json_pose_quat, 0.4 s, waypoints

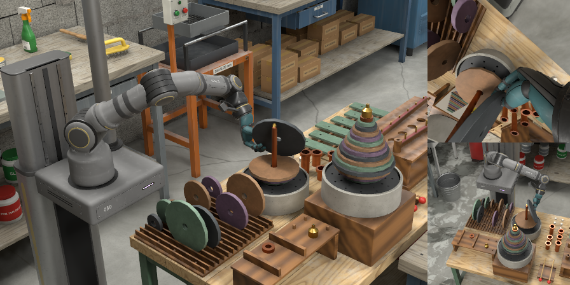R 388 395 143, 96 -16 -21, -20 7 -98, 0, tips -10 36 98, 17 33 98, 6 45 105. Base. Camera 1501 -949 1089, -62 63 -47, 73 68 -4
{"arm": {"position": [0.388, 0.395, 0.143], "rotation": [0.415, -0.492, 0.601, -0.474], "gripper": 0.000, "thumb": [-0.010, 0.036, 0.098], "index": [0.017, 0.033, 0.098], "middle": [0.006, 0.045, 0.105]}, "base": [0.000, 0.000, 0.000]}

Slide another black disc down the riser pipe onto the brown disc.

{"arm": {"position": [0.391, 0.395, 0.138], "rotation": [0.394, -0.500, 0.621, -0.457], "thumb": [0.016, 0.066, 0.086], "index": [0.017, 0.029, 0.096], "middle": [0.004, 0.035, 0.099]}}
